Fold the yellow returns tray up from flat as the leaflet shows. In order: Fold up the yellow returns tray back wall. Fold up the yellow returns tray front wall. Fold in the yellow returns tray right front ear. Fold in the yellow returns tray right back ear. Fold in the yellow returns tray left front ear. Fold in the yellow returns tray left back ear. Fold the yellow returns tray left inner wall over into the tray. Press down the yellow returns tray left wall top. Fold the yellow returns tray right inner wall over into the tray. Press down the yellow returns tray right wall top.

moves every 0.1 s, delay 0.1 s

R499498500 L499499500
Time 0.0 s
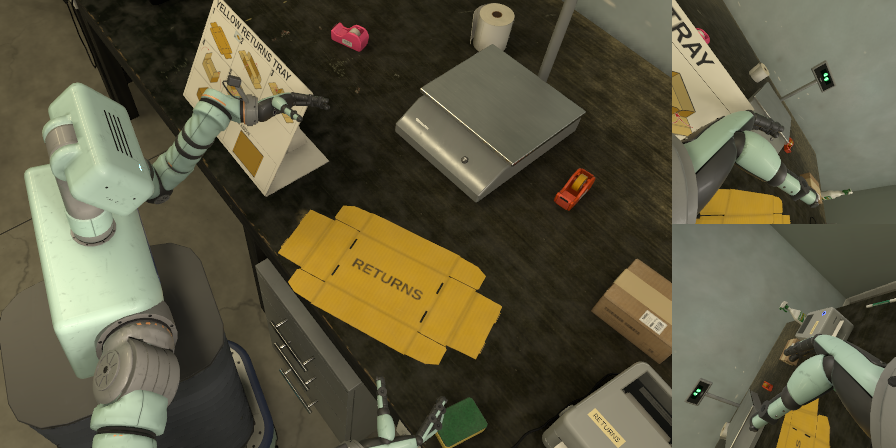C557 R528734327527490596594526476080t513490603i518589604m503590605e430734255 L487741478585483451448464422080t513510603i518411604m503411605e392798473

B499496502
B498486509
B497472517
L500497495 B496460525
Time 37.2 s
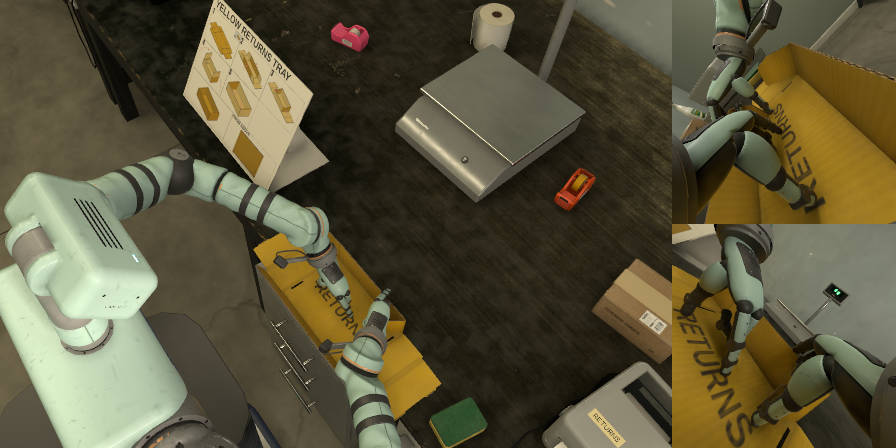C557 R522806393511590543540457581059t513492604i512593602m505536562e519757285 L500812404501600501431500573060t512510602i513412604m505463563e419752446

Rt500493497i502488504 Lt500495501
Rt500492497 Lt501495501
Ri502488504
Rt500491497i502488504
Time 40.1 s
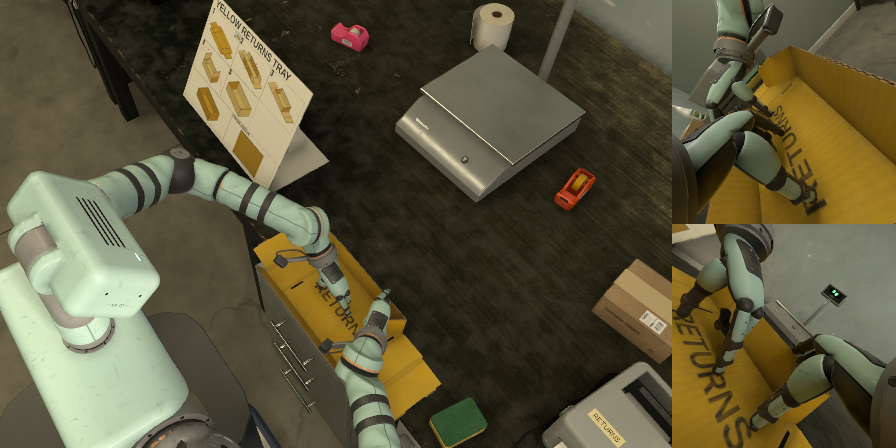C557 R523806394512589544540455580060t513490603i512589604m505537562e519758285 L500811403501600500432500573054t513508603i514418605m505463563e419751446

L484462503493486492500t499504500i498489498
L476463502493485492500i497487497
L468469502493485492500i498491498
L462478502493485492500
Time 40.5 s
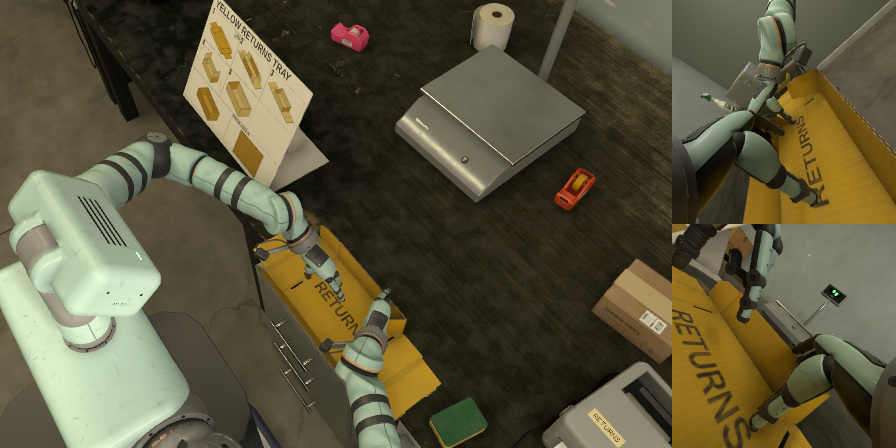C557 R523806394512589544540455580061t513489603i513589604m505537562e519758285 L493795405512599493420514558058t513511603i514415605m505463563e405747453

L458488504493485492500
L458497505492485492500
L462510507492485492500
L469521509493485492500
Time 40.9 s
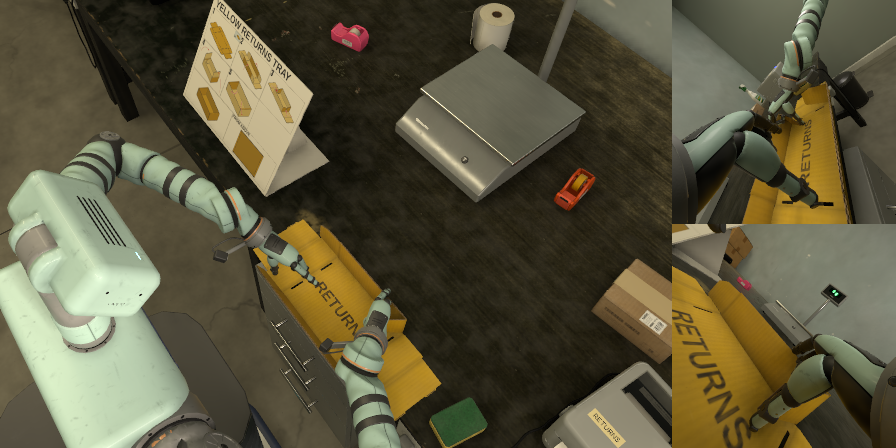C557 R523806394512589544540455580061t513489603i513589604m505537562e519758285 L476789407527595487411530536061t512511603i513411604m505463563e380750454

L480525510494485492500
Rt500486493 L493522511494486492500
Rt500486494 L509508517496491495500
Rt501487494 L524493522
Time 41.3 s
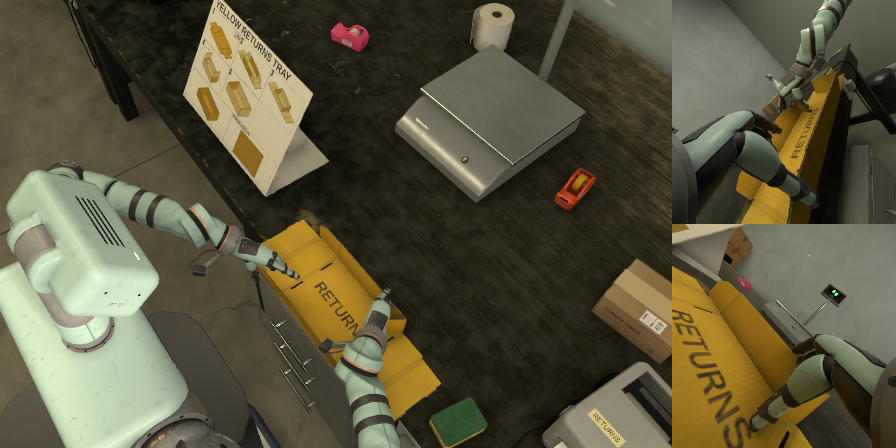C557 R523806394512589544540455580061t513489603i513589604m505537562e519758285 L468799411541590485411543512061t512511603i513411604m505463563e360761442

Rt501488495i504485504 L534490517
L537493506
Rt501489495 L533495492
Rm499503503 L527497480t500498501
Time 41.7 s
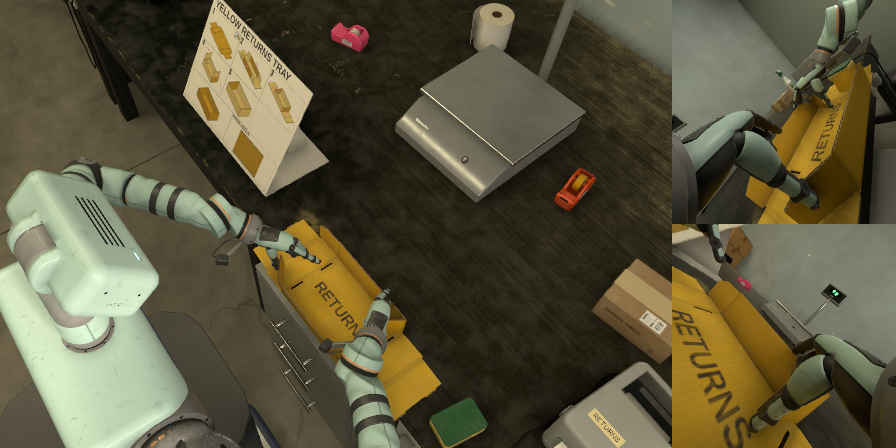C557 R523806394512589544540455580061t513489603i513589604m505537562e519758285 L481796418543589485411544509062t513512603i513411604m505463563e372760446

L518499471t500497501
L509501467t501497501
L501504470
L495506475t502498501
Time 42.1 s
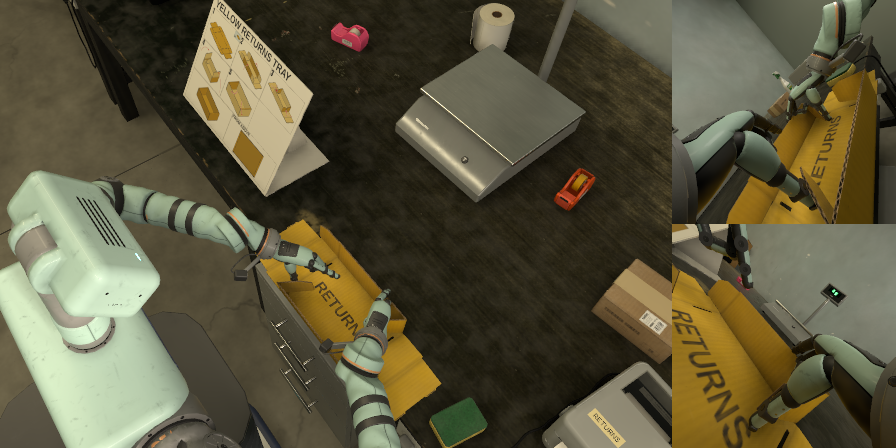C557 R523806394512589544540455580061t514489603i514589604m504537563e519758285 L489796407543589485411544510061t511511603i513411604m505463563e381770439

L494505483
Rt499489495 L496502493
Ri502485504 L501495513t502500500
L504489531
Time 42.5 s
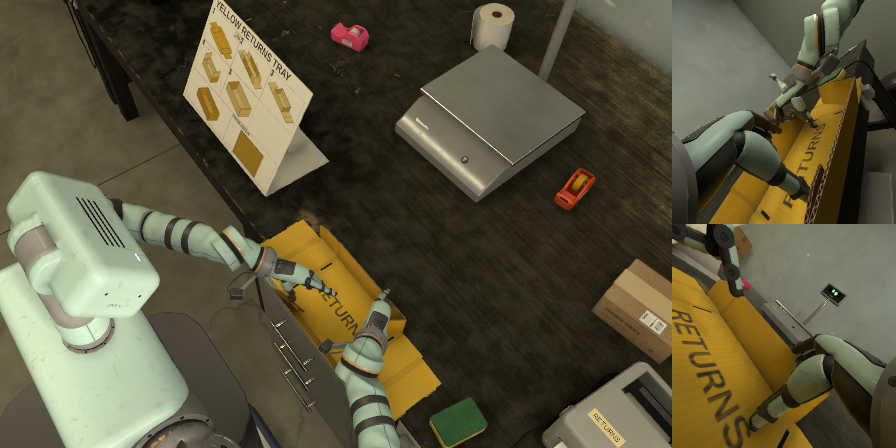C557 R523806394512589544540455580061t514489603i514589604m504537563e519758285 L488798400543589486411544509059t512509604i513411604m505463563e379775433

Ri501484504m501502502 L494488536t501501500
L484491535t500502500
Ri501484504 L495494533
Rt499490495 L513496531t499501500
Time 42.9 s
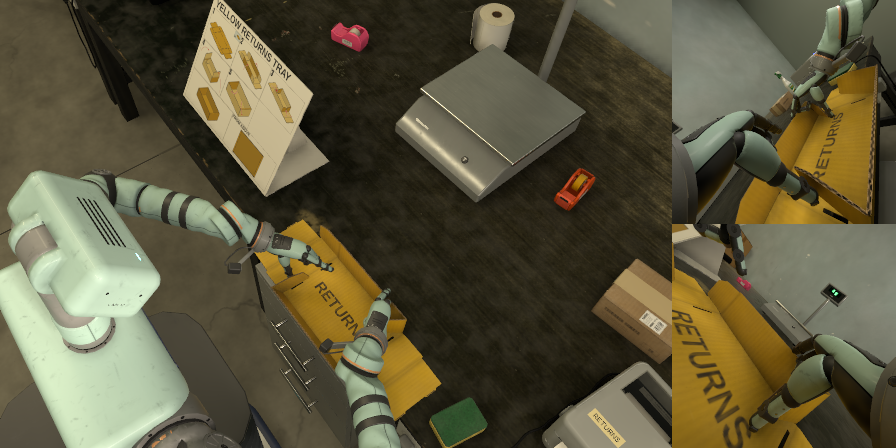C557 R523806394512589544540455580062t513489603i513590603m505537563e519758285 L485794414543589485411544509060t514510604i513411604m505463563e375764444

L526494532
L531490534e528476518
L532487533e531473516
Rt500491496i504485504 L533488531
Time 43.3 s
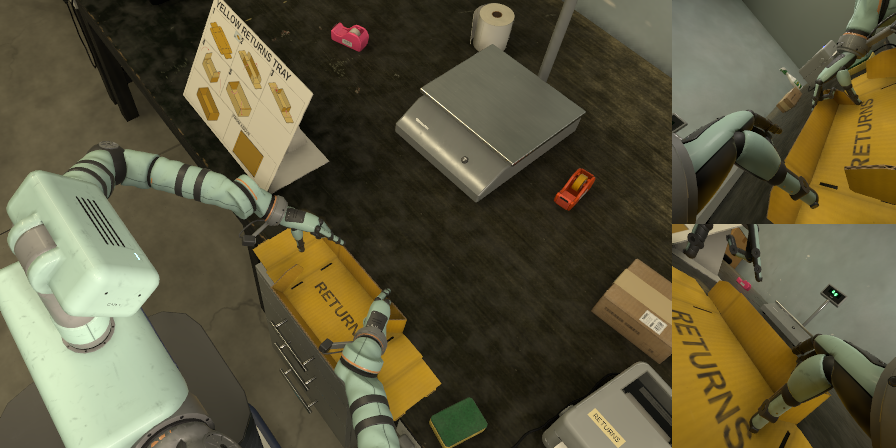C557 R523806394512589544540455580062t513489603i512589603m505537563e519758285 L494792429543589485411544509061t513511603i513411604m505463563e384753453

L533496529
Rt500492496 L532505526e538476506
L521516515e526495498
L509523503
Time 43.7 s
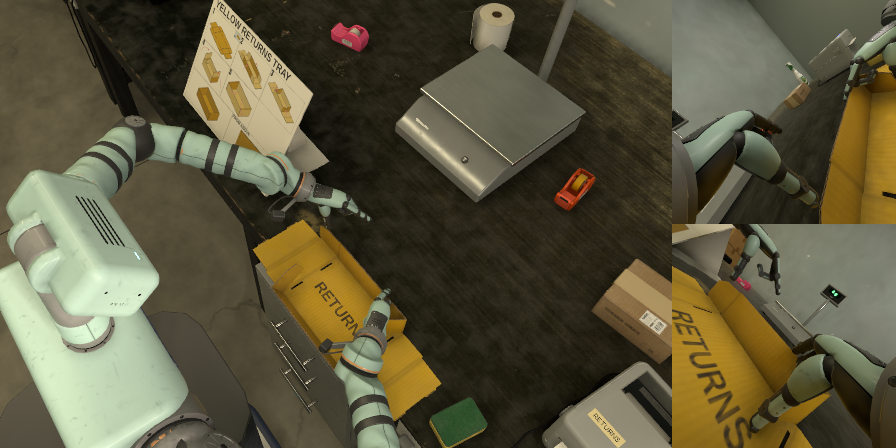C557 R523806394512589544540455580061t513489603i513589603m505537563e518758285 L508790442543589485411544510060t513511603i513411604m505463563e400740458

Ri503484504m500501501 L502516498
Rt499493497 L500505498
Rt499494497
hold
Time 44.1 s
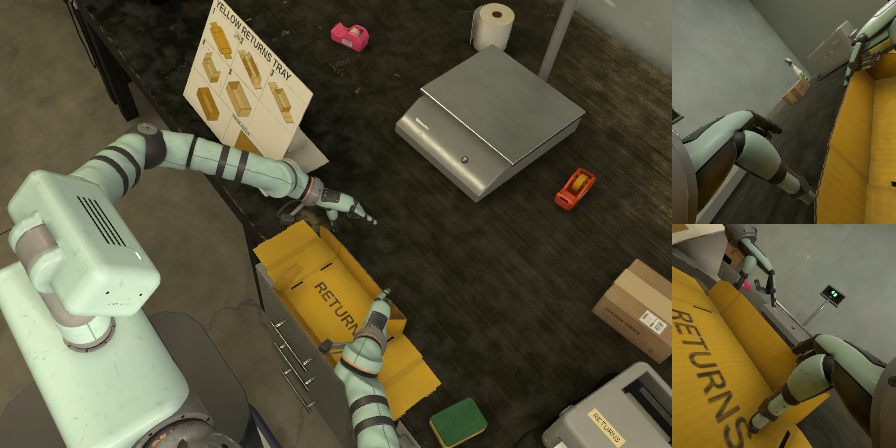C557 R523806394513589545540454580062t513488602i513589603m505537563e518759285 L510797443543589485411544509060t513511603i513411604m505463563e403744455

Rt500494497
Rt500495498
Rt500496498
Rt500497498 L501499499
Rt500497498i504485504m500500501
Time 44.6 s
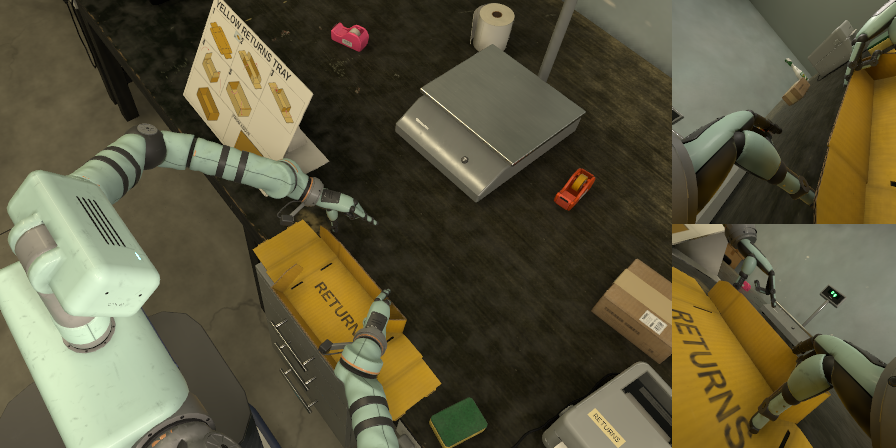C557 R523806394513588545540454579062t513488602i513589603m505537563e518759285 L510797443543589485411544509060t513511603i513411604m505463563e403744455

hold
hold
hold
Ri503484504m500501500 L487498491e488499503
L475498482e473508501
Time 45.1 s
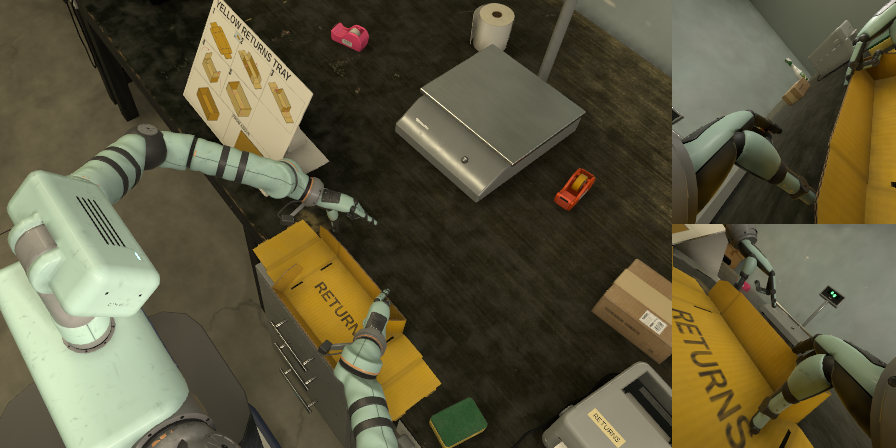C557 R523806394513588545540454579062t513488601i513590603m505537563e518759284 L511797443543589485411544509060t513511603i513411604m505463563e403744455

Rt500498499 L477497474e471525492
L485498468
Rm501500501 L498500466t502501500
L509501466
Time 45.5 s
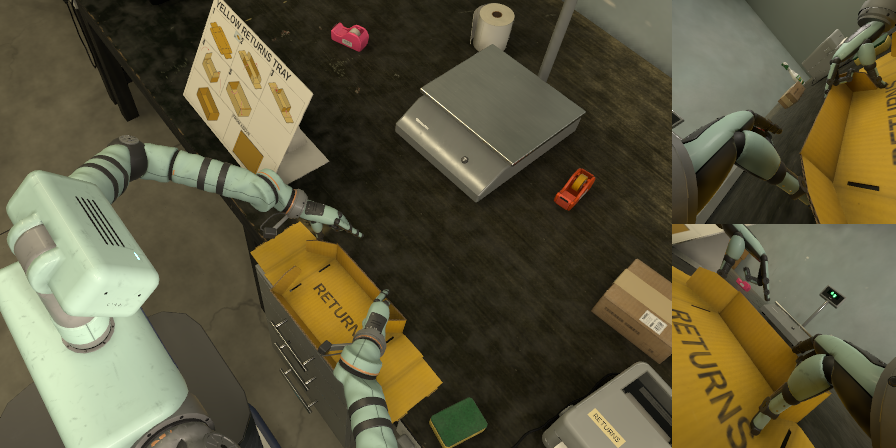C557 R522806394513588545539454579062t512488601i514589603m505537562e518759284 L502797435543589486411544510060t511510603i513411604m505463563e392753453

Ri502485504 L519502472
Rm500500502 L526503479t503500500
L527503488
Rt502498499 L524501496t502498501
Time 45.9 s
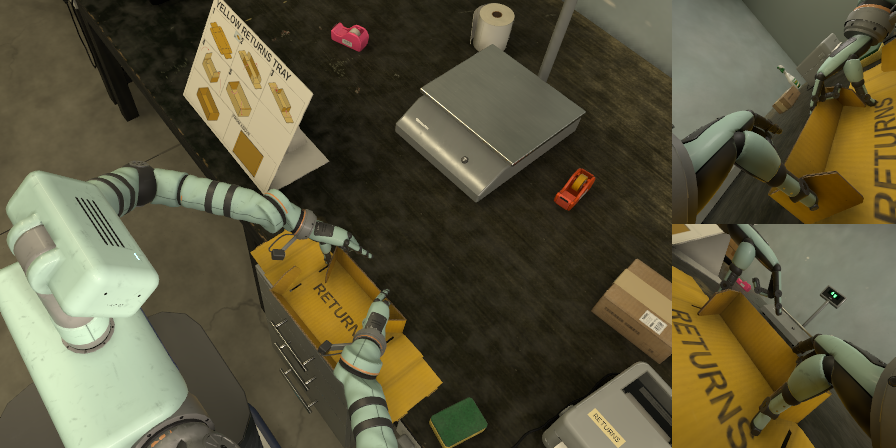C557 R522806394513588545539454580063t512488601i513590603m505537562e518759284 L509798421543589485411544509062t512512603i513411604m505463563e398762445

Ri502484504 L517500500
Rm500500503 L508499502
L487497502t500497501
L468496504t499497501
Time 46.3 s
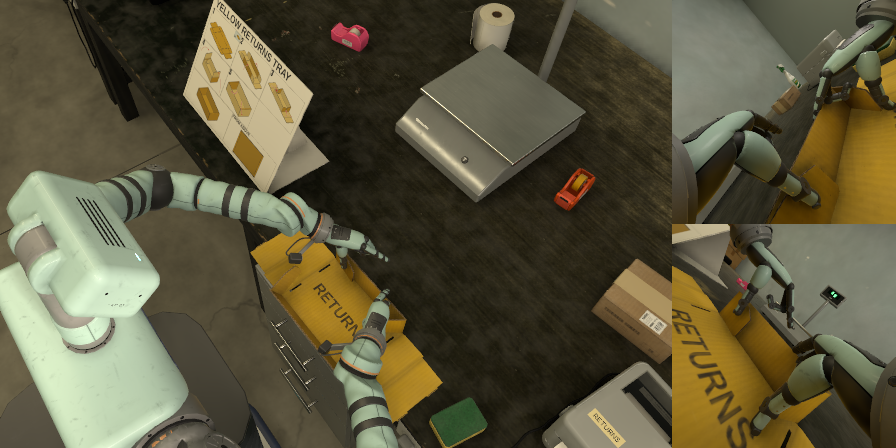C557 R522806394513588545539454580063t512487601i513589603m505537562e518759285 L516798420543589485411544509062t515512603i513411604m505463563e406762443

L465494516
L470492525500499500500t498499500
Rm500501503 L478480518498495502500t499501500
L480468507496491503500
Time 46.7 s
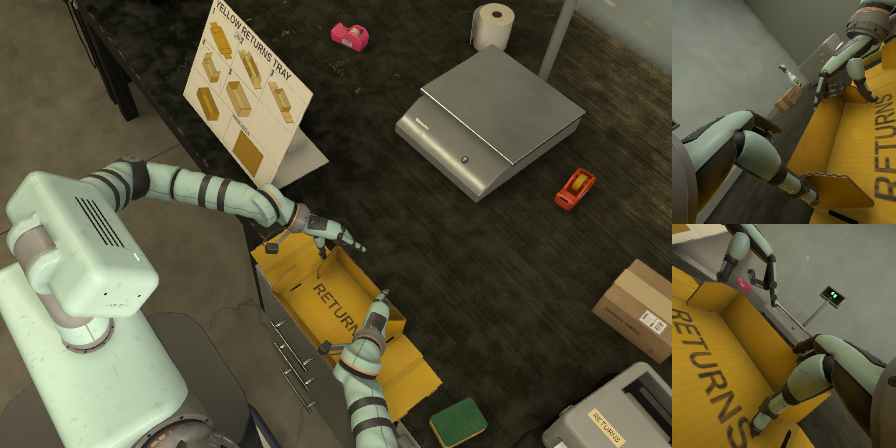C557 R522806394513588545539454580063t512487601i513589603m505536562e518759284 L502796427543589486411544509059t514509604i513411604m505463563e392759449

Rt503499500 L469473504495489503500
Rm500501504 L456486505494488502500
L450498506494488501500
L449506505495488501500
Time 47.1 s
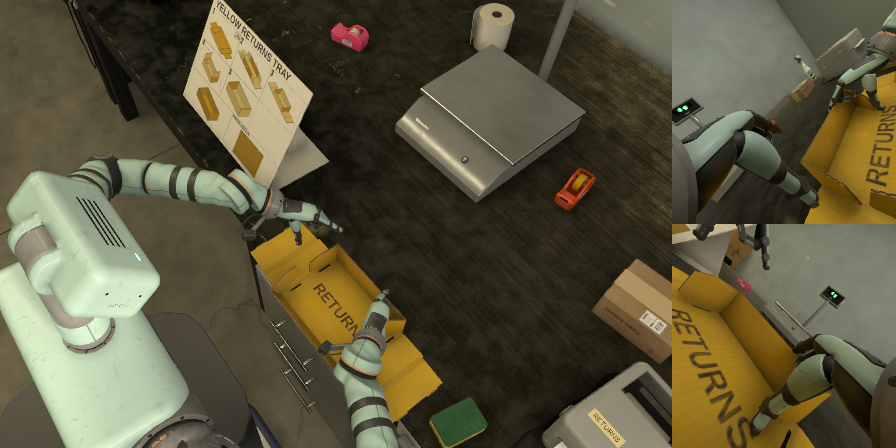C557 R522806394513588545539454580063t512487601i513589603m505536562e518759284 L488786430542590486409541491061t513511603i513411604m505463563e377759448

L450513502495488501500
Rt503498499 L452518499494488500500
L455524494494488498500
L458529489495487497500
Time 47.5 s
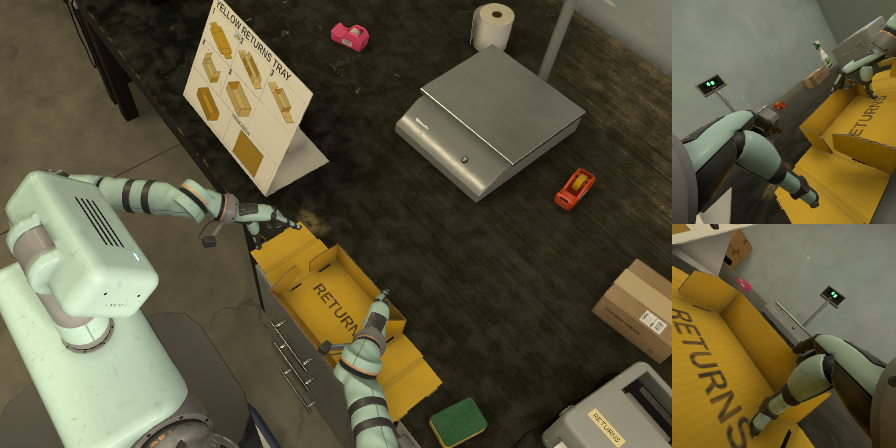C557 R522806394513588545539454580063t512487601i513589603m505536562e518759284 L468789431544589486412539474061t513511603i513411604m505463563e353761437

Rm500502504 L461534484495487497500
L465537480496487496500
L473542480496486495500
L482545483496486495500
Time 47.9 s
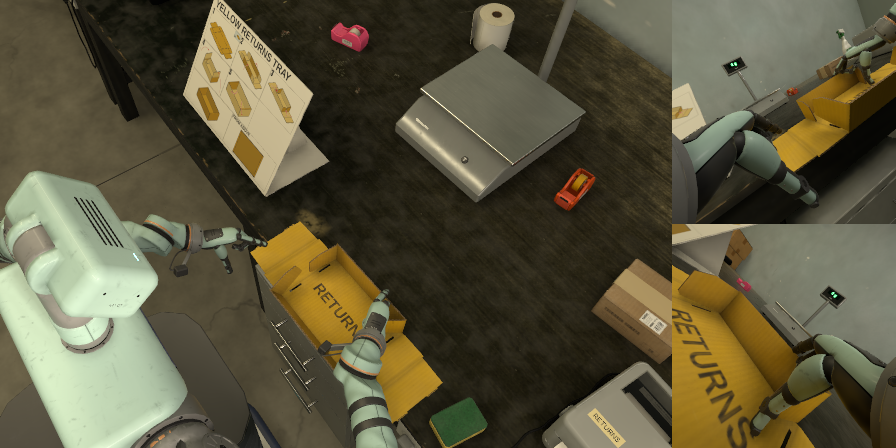C557 R522806394513588545539454580063t512487601i513589603m505536562e518759284 L448805425552585489422541452060t513511603i513411604m505463563e336769410

L493542488497486495500
Ri502484504 L502536492498486495500
L504521496499491497500
Rm500502504
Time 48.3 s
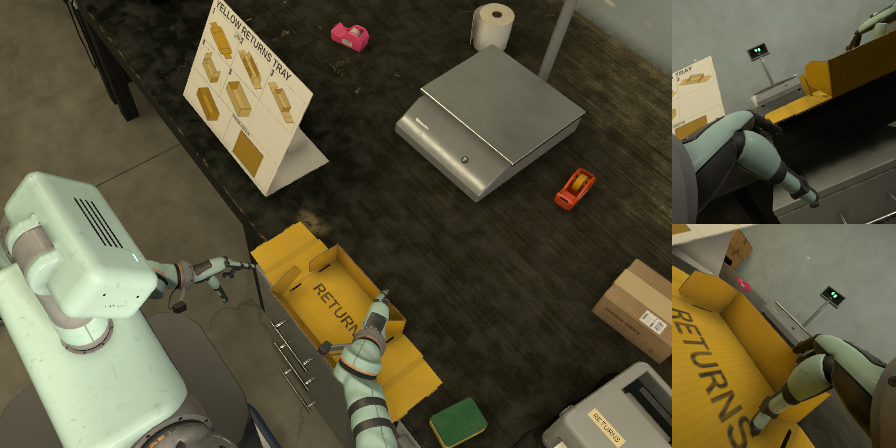C557 R522806393513588545539454580063t512487601i513590603m505537562e518759285 L444823420561579497438545435060t513511603i513411604m505463563e339776381

hold
hold
hold
hold
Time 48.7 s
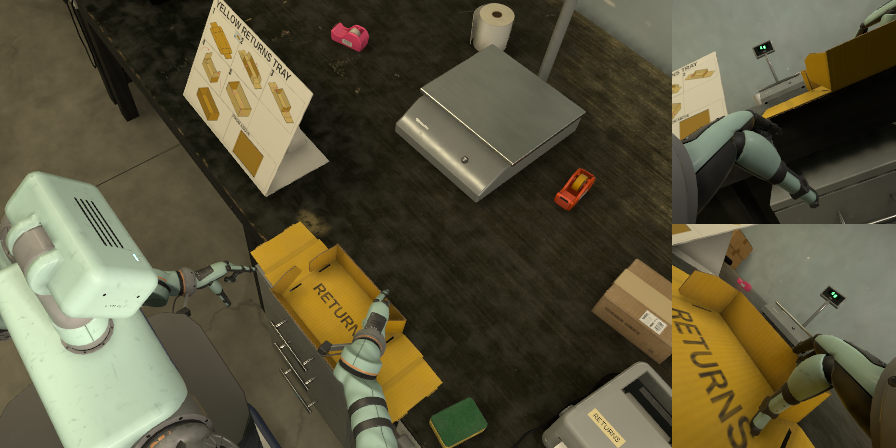C557 R522806393513588545539454580063t512487601i513590603m505537562e518759285 L445825419561579498440545433060t513511603i513411604m505463563e341777378

hold
L502500501
hold
Rm500502505
L501499500
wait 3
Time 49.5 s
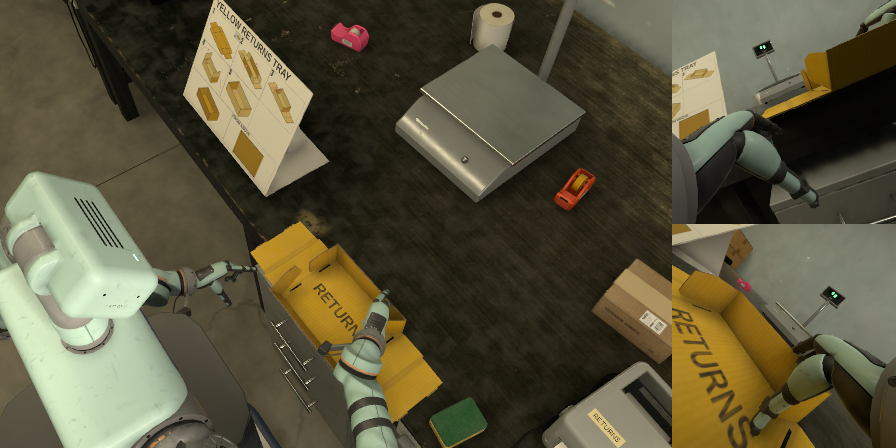C557 R522806393513588545539454580063t513487601i513590603m505537563e518759285 L445825419561579498440545433060t513511603i513411604m505463563e341777379

hold
Rt504498499
hold
hold
hold
Rm499501504
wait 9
Rm500502504
hold
hold
hold
hold
hold
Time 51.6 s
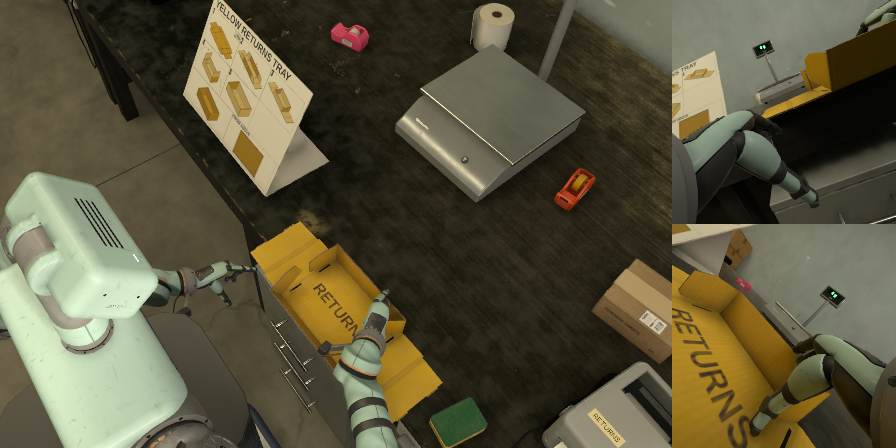C557 R522806393513588545539454580064t513487600i513590603m505537563e518759284 L445825419561579498440545433060t513511603i513411604m505463563e341777379

Rt503499499
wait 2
Rt503499500
hold
Rm500501503
Le498499506
hold
Le496498510
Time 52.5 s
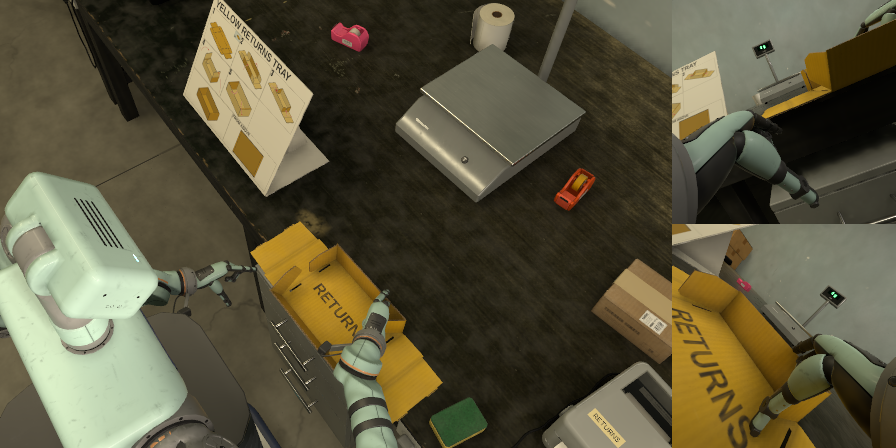C557 R522806393513588545539454580064t513486600i513590603m505537563e518759284 L445825419561579498440545433060t513511603i513411604m505463563e340777380

Le496498514
Le496498514
Le496497515
Le496496518
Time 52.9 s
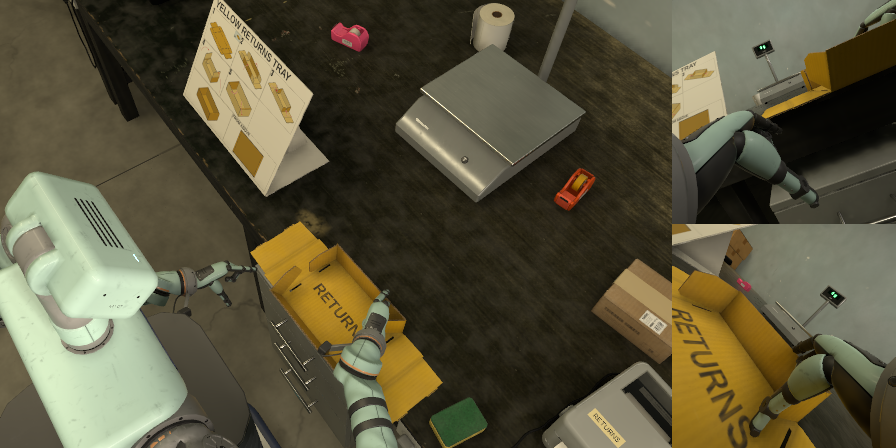C557 R522806393513588545539454580064t513486600i513590603m505537563e518759284 L445825419561579499440545433060t513511603i513411604m505463563e339776384

L507500502499499500500e501500519
L517501506499498500500e512507517
Ri503484504 L518495506501498500500e512507513
L510483503502499499500e502500510
